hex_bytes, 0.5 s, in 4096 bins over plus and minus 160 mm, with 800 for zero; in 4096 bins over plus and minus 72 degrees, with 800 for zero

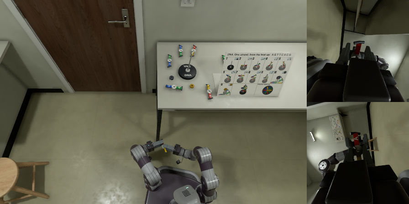R 101 1487 412, -95 4 33, 3 100 -1, 30. L 77 1488 442, 94 -2 34, -3 -100 1, 46. Base. Camera 1909, 1 88 48, 100 -1 0

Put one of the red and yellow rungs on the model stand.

86B82C7937D782F802CA984371B4FA8C87629774DD800800800
